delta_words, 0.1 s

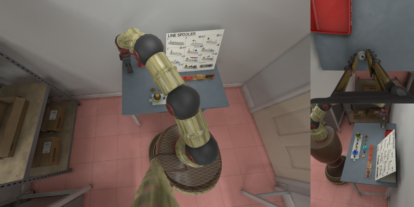R -208 864 640, 0 100 0, 14 0 -99, 30. Camera 895, 0 93 36, 100 0 0

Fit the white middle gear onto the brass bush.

R right 0 close 20
